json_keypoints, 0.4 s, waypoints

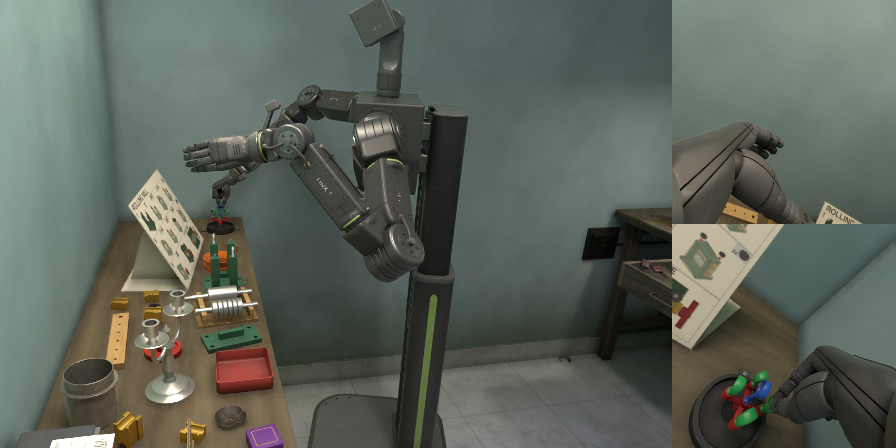R 607 -367 90, 5 0 -100, 100 1 5, 0, tips 13 34 105, 14 44 106, 5 37 62, -8 34 56, -18 33 50. L 420 360 444, 63 -71 -31, -75 -67 1, 81, tips 13 10 103, 18 -89 104, 3 -90 105, -11 -90 102, -24 -88 86. Base. Camera 83 1465 689, 6 -94 -33, -100 -8 5
{"right": {"points": [601.3, -366.5, 209.5, 597.3, -366.9, 89.1, 617.2, -366.8, 90.1], "thumb": [12.6, 33.7, 104.7], "index": [13.7, 44.3, 105.8], "middle": [4.8, 36.8, 62.3], "ring": [-7.9, 33.5, 55.8], "little": [-17.5, 32.9, 49.9]}, "left": {"points": [344.4, 445.6, 480.8, 382.6, 326.8, 444.0, 457.7, 393.7, 443.3], "thumb": [12.6, 10.3, 103.3], "index": [17.7, -89.0, 104.3], "middle": [3.3, -89.5, 105.3], "ring": [-10.6, -90.1, 102.1], "little": [-23.7, -87.9, 85.7]}, "base": [0.0, 0.0, 0.000]}

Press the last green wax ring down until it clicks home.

{"right": {"points": [600.5, -366.2, 195.3, 596.3, -366.8, 74.9, 616.3, -366.6, 75.9], "thumb": [13.5, 41.9, 101.8], "index": [15.7, 34.3, 102.8], "middle": [5.8, 36.8, 59.3], "ring": [-7.9, 33.5, 52.6], "little": [-17.5, 32.9, 47.9]}, "left": {"points": [344.0, 446.2, 480.7, 382.1, 327.3, 444.0, 457.2, 394.2, 443.2]}, "base": [0.0, 0.2, 0.000]}
